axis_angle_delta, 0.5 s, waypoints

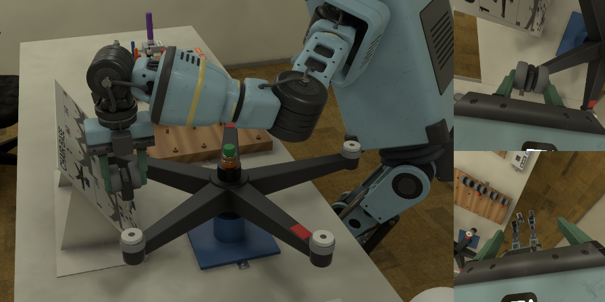R 402 -159 455, 0 0 -100, 0 -100 0, 110. L 226 756 236, -1 -1 -100, -67 -74 1, 51. Base. Camera -366 1385 803, 44 -73 -52, -86 -52 0

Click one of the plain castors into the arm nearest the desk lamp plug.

right position: 0.1 0.0 -0.1; rotation: 0.16 0.93 -0.33 0.1
left position: -2.7 3.3 0.0; rotation: 0.92 0.19 0.34 1.0; gripper: 3.8
base: 0.0 0.0 0.0
